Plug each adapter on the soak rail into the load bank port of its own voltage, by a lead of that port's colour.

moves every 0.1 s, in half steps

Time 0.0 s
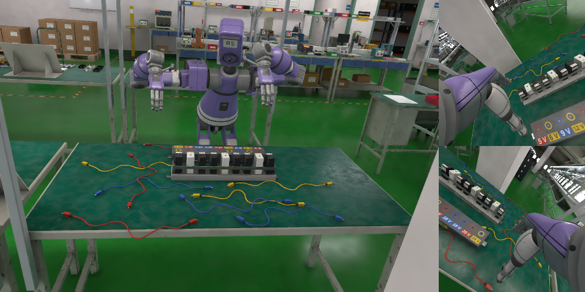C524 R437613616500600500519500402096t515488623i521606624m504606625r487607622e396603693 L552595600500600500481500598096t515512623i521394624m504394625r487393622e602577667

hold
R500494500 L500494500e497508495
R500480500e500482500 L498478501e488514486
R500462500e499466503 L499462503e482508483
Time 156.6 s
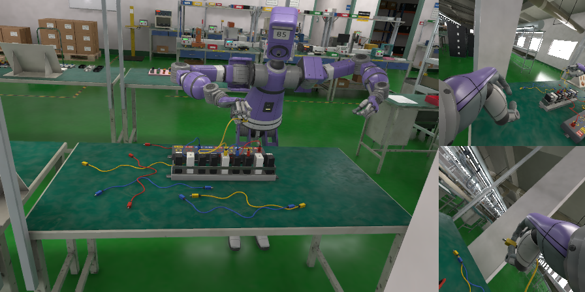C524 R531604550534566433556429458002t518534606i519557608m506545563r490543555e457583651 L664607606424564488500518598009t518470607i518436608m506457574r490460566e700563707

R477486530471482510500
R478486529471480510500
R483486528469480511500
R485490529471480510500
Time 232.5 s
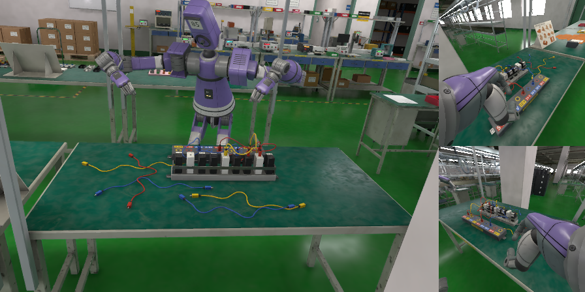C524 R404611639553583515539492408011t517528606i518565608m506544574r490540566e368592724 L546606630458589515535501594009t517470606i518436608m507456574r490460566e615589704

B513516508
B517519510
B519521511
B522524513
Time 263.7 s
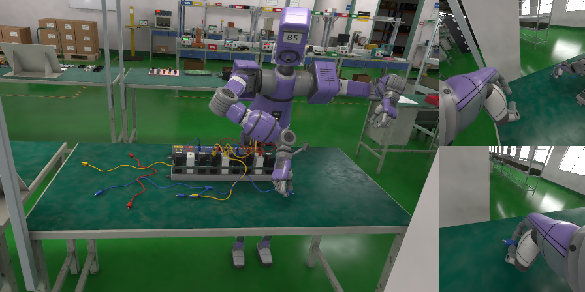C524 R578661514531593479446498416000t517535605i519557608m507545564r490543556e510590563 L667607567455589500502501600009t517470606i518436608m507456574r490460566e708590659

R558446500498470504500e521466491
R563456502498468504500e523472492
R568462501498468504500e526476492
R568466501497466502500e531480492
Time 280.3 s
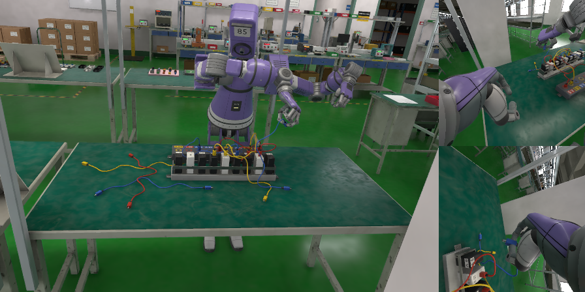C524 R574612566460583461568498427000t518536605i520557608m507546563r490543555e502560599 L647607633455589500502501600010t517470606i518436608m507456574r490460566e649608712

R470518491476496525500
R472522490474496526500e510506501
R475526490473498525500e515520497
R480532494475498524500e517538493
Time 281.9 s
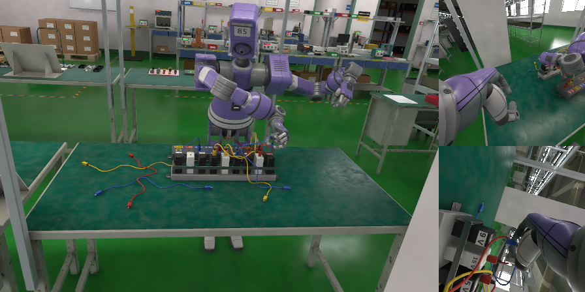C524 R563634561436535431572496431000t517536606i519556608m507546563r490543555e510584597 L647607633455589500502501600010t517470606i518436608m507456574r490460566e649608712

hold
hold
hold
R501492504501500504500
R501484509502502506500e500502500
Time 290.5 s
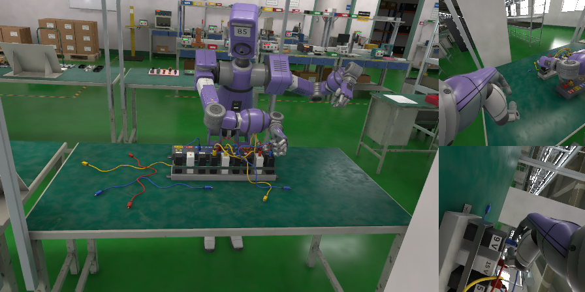C524 R563641561436534431572497431009t518530607i518564608m506545572r490540566e502619604 L647607633455589500502501600010t517470606i518436608m507456574r490460566e649608712

R510478512
R517468518
R519466518
R514474515
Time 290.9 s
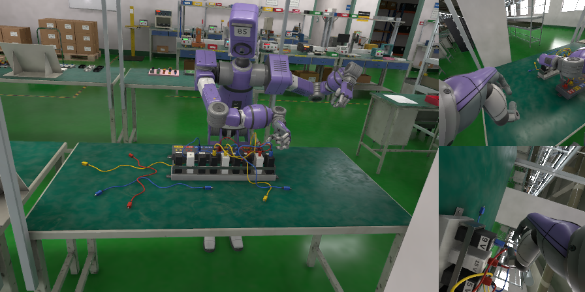C524 R566635564436534431572497431009t518530607i518564608m506544574r490540566e506617604 L647607633455589500502501600010t517470606i518436608m507456574r490460566e649608712

R509484511
hold
R501498502
hold
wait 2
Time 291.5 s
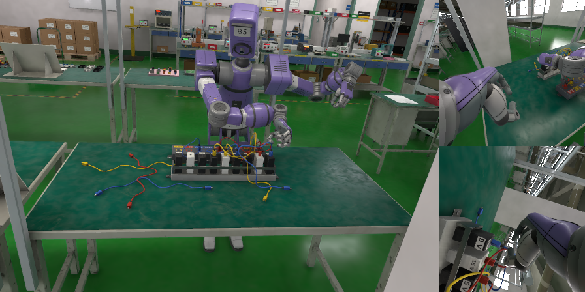C524 R567633565436534431572497431009t518530607i518564608m506544574r490540566e507616604 L647607633455589500502501600010t517470606i518436608m507456574r490460566e649608712

R508490502501500497500t499496500i499504500 L498488494
R515480505502498492500e508488497 L493476486501498502500
R514478507502498484500i499503500e502490496 L482478466502496503500
R510480508502498477500t500499500 L470488448502494506500
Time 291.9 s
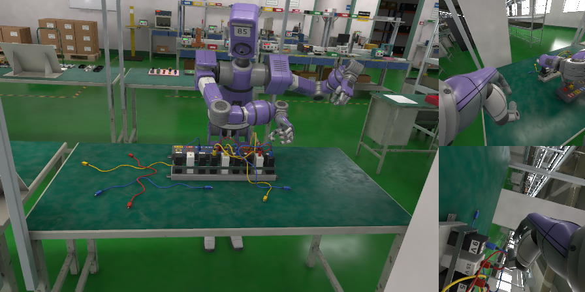C524 R570630566439538431573493432014t517526607i517568608m506544574r490540566e508615603 L645603629454589500501500600010t517470606i518436608m507456574r490460566e651605710

R506484506504498473500 L457498435503494508500
R502488503504498473500 L448506431502494506500
R499490503505498478500e486502497 L442510433499494506500
R499494503503500483500e488494493 L441512436499496506500
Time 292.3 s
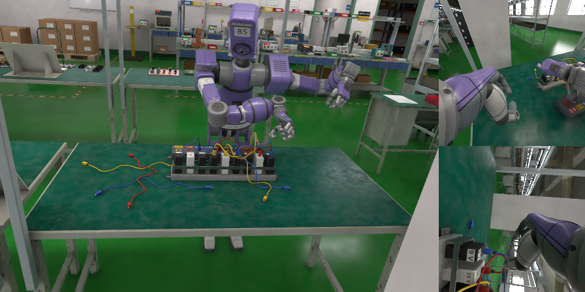C524 R571627567448551432571481432015t517526607i517568608m506544574r490540566e506616603 L634604615450587500497498600010t517470606i518436608m507456574r490460566e655600703

R500498500502502489500 L440512441499496506500
R500500500502502492500e496490493 L440512446
L450510456
L459508467498498501500
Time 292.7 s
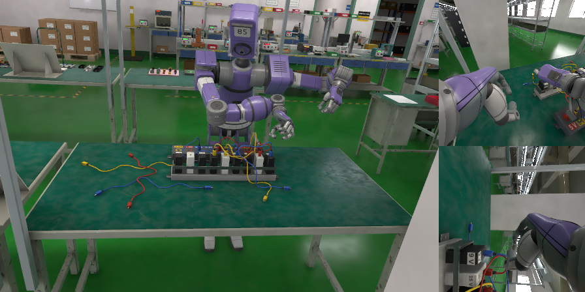C524 R571627567451556433569478431015t517526607i517568608m506544574r490540566e505614602 L621606603448585499495498600010t517470606i518436608m507456574r490460566e658594696

L471506478
L482506488
L493502493
hold
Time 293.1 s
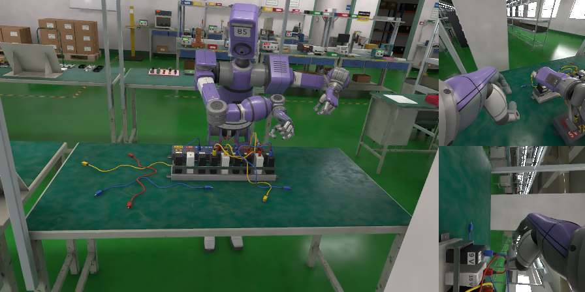C524 R571627568451556433569478431015t517526607i517568608m506544574r490540566e505614602 L617607600448585498495499600010t517470606i518436608m507456574r490460566e658591694

L500500500
hold
B500501500
B500505500
B500513500
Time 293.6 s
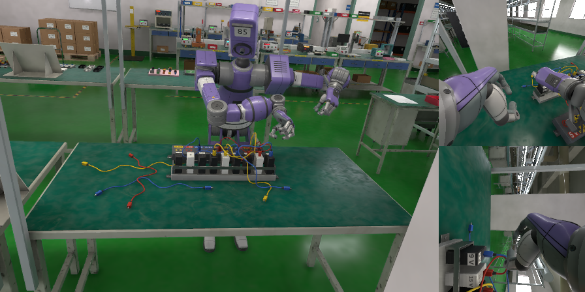C524 R572627568451556433569478431015t517526607i517568608m506544574r490540566e506614602 L618607600448585498494499600010t517470606i518436608m507456574r490460566e659591694

B500521501
B500526501
B500527501
B500523500
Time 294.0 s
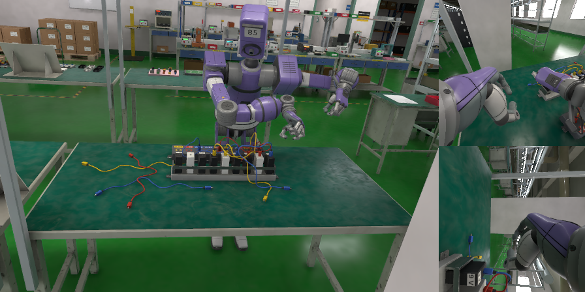C524 R584627569451556433569478431015t517526607i517568608m506544574r490540566e516614603 L630607601447585498494499600010t517470606i518436608m507456574r490460566e669591695

B500517500
hold
hold
L494498499500500500500
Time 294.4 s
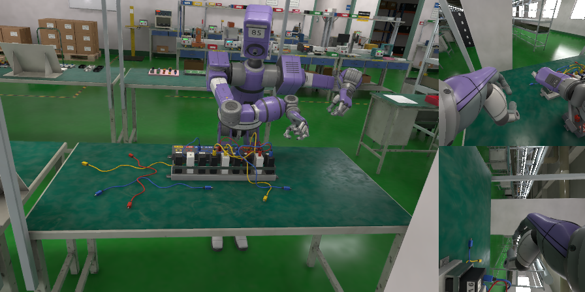C524 R587627569451556433569478431015t517526607i517568608m506544574r490540566e521614604 L633607602447585498494499600010t517470606i518436608m507456574r490460566e674591696

hold
hold
hold
hold
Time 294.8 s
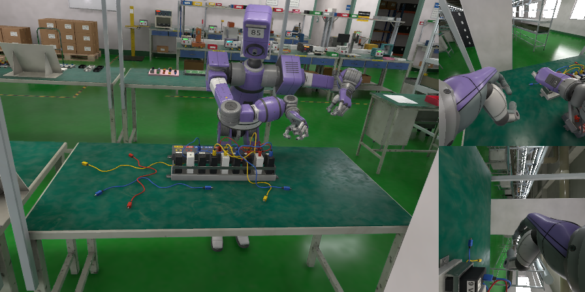C524 R587627569451556433569478431015t517526607i517568608m506544574r490540566e520614604 L632607602447585498494499600010t517470606i518436608m507456574r490460566e674591696

hold
R500500500501500494500
R499498498504502488500e492494496
R497498495507504481500e487488492
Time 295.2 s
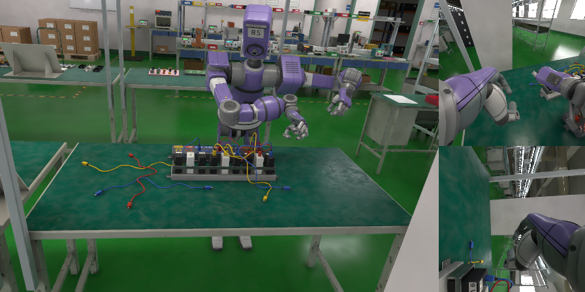C524 R586627569454560434567475430015t517526607i517568608m506544574r490540566e520614603 L632607602447585498494499600010t517470606i518436608m507456574r490460566e674591696

R496500493510506475500
R495502492512510471500
R493506490514512470500
R491508487515514471500
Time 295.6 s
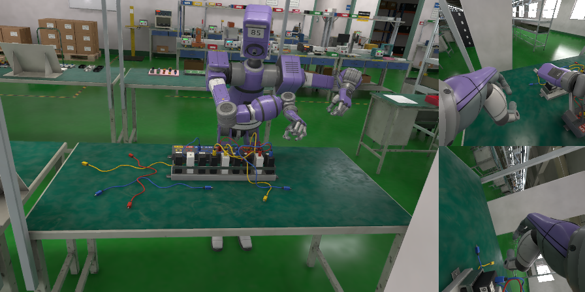C524 R586629567464575444555468423015t517526607i517568608m506544574r490540566e517616604 L632607602447585498494499600010t517470606i518436608m507456574r490460566e674591696

R492508484515516471500e492514505
R492510481515520471500e496512505
R491512482514522474500
R490514481512522475500
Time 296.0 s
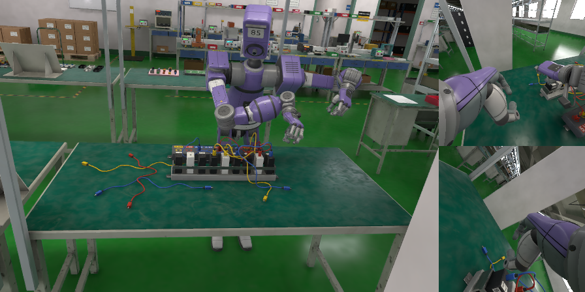C524 R584631564474587458535468412015t517526607i517568608m506544574r490540566e516620605 L632607602447585498494499600010t517470606i518436608m507456574r490460566e674591696

R491514479512522475500
R491518479512524478500
R491518479512526478500
R490518478512526478500e502506503
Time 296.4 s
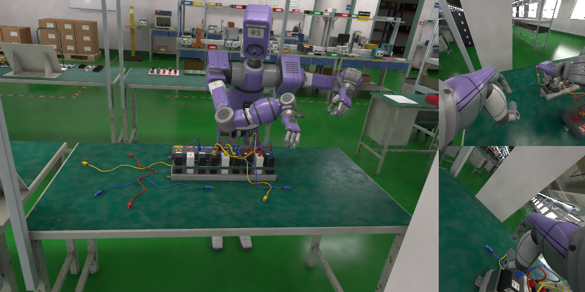C524 R582636560484594471513473405015t517526607i517568608m506544574r490540566e517623607 L632607602447585498494499600010t517470606i518436608m507456574r490460566e674591696

R489520476510526479500e497494495
R489522476510528479500e499496498
R492524477510528479500e502496499
R492524477508528480500e501494497
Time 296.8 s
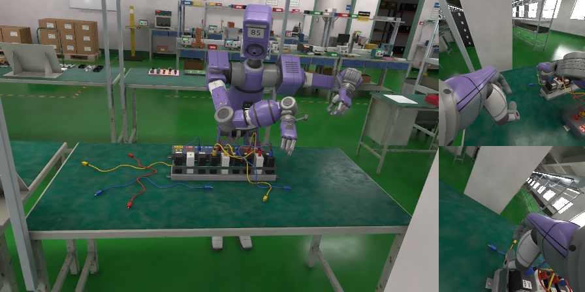C524 R581641555494598481488480403015t517526607i517568608m506544574r490540566e517622607 L632607602447585498494499600010t517470606i518436608m507456574r490460566e674591696

R489526476507530481500e498490494
R491528475507530481500e501492494
R491530475507530481500e501492494
R492532477507530481500e502492496
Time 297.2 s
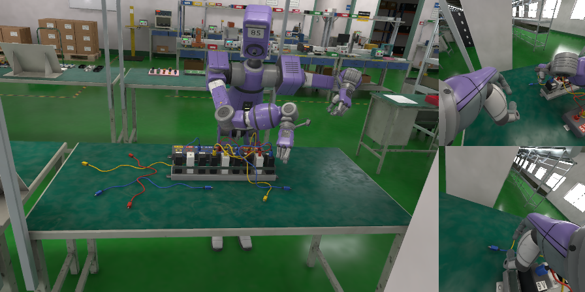C524 R579647550505599487464489408015t517526607i517568608m506544574r490540566e517621606 L632607602447585498494499600010t517470606i518436608m507456574r490460566e674591696

R491536475505532482500e503494498
R494544476503530483500e506494498
R494548476503528486500e507496500
R496546479502522489500e507496500
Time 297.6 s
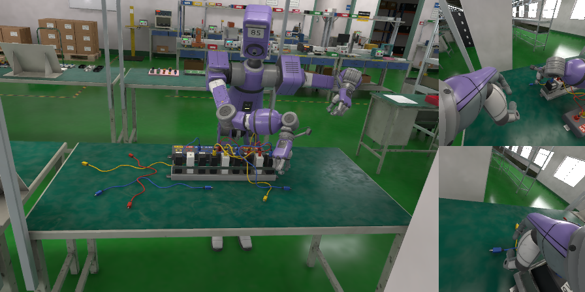C524 R578657544514598488443497418015t517526607i517568608m506544574r490540566e518619605 L632607602447585498494499600010t517470606i518436608m507456574r490460566e674591696

R498546487502516492500e504496499
R499536491501510494500e503496501
R501524494e501498502
R501512497499500498500
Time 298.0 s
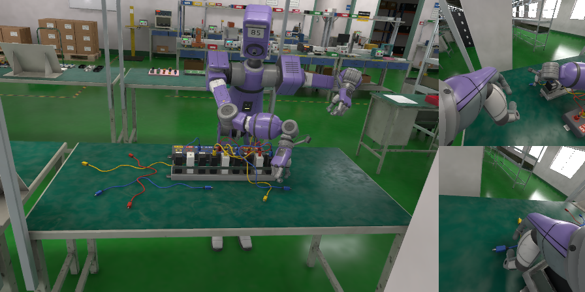C524 R578664542516598488438500421015t517526607i517568608m506544574r490540566e519619605 L632607602447585498494499600010t517470606i518436608m507456574r490460566e674591696

hold
hold
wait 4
R503504498500496500500
R507510496501492502500e498490497
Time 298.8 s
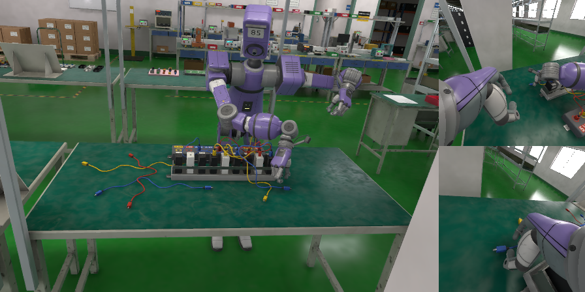C524 R578664542517598487439500421015t517526607i517568608m506544574r490540566e519619605 L632607602447585498494499600010t517470606i518436608m507456574r490460566e674591696

R510524493501488502500e501488494
R512532490500486500500e502490496
R510536493e505492497
R507530496e506492498
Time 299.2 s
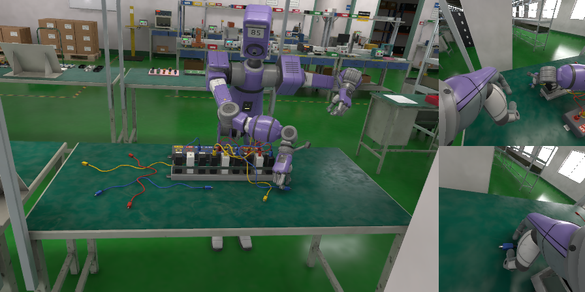C524 R580671541517598489446500416015t517526607i517568608m506544574r490540566e520616604 L632607602447585498494499600010t517470606i518436608m507456574r490460566e674591696

R503520498500498500500e504494499
R502510499e502494499
Re499496498
hold
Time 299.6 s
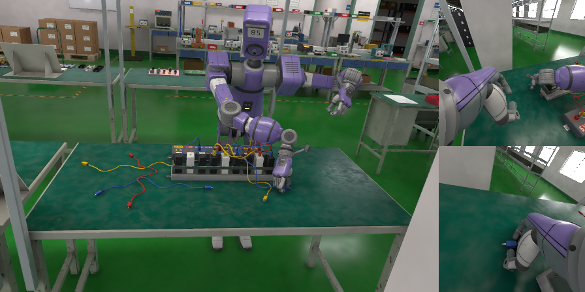C524 R581674540517598489447500415014t517526606i517568608m506544574r490540566e521615604 L632607602447585498494499600010t517470606i518436608m507456574r490460566e674591696

hold
Rt500503500i500497500
Rt501504499i501496499m500500499r500500499
Rt501509497i501492497m500500497r500500497
Rt501511496i502490495
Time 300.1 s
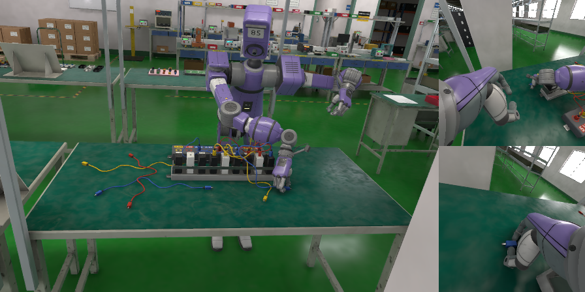C524 R581674540517598489447500415005t518532605i518562606m506543572r490540564e521615604 L632607602447585498494499600010t517470606i518436608m507456574r490460566e674592696

Rt501510496i502491496m500500497r500500497
Rt501511496i502490496m500500497r500500497
Rt501506498i501494498m500500497
Rt500504499i500495499m500500497r500500497
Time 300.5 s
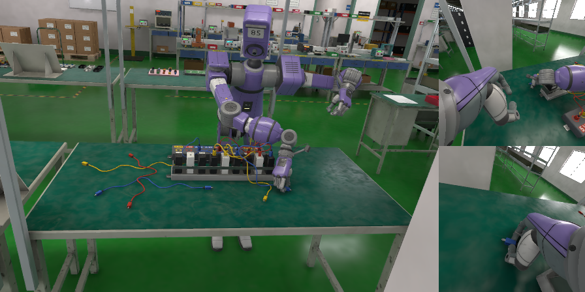C524 R581674540517598489447500415001t518536605i519560606m506544568r490540561e521615604 L632607602447585498494499600010t517470606i518436608m507456574r490460566e674591696

Ri500495498m500500497r500501497
Rt500506498i501493498m500500497
Ri501492497m500500497r500501497
hold
